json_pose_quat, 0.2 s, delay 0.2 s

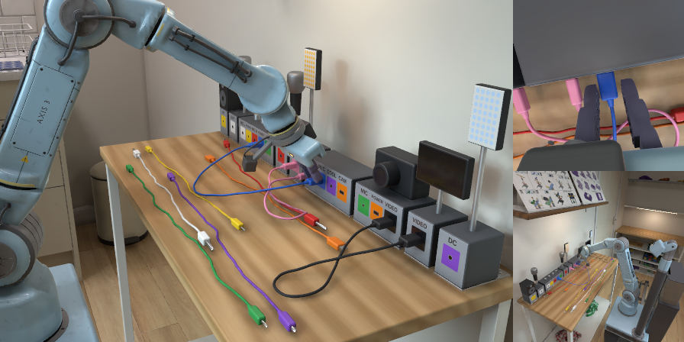R 611 -87 859, 50 -1 -86, -2 -100 0, 22. Base. Camera 90 -912 1211, 42 84 -34, 90 -44 -1
{"arm": {"position": [0.611, -0.087, 0.859], "rotation": [0.005, 0.965, -0.009, 0.261], "gripper": 0.022}, "base": [0.000, 0.000, 0.000]}

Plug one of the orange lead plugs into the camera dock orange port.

{"arm": {"position": [0.598, -0.120, 0.875], "rotation": [0.044, 0.953, -0.147, 0.261]}}
